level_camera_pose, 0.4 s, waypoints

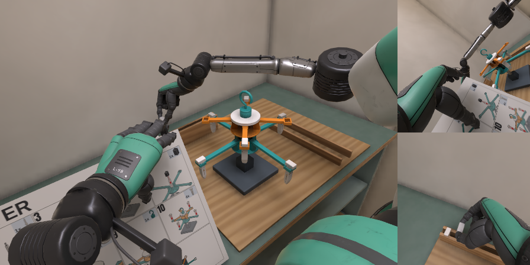R -154 421 700, -34 91 -25, -59 0 81, 10, tips 15 27 124, 16 61 126, 6 44 68, -9 40 60, -21 40 54. L -99 298 334, 1 74 67, -38 62 -69, 96, tips 15 12 123, 21 -106 124, 4 -106 125, -13 -107 122, -28 -104 102. Base. Camera 565, -5 57 82, 100 9 0
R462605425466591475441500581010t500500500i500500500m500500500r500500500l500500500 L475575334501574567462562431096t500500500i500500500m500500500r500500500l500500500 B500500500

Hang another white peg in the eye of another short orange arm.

R478592424470591471431500572000t500506499i501494498r499501500
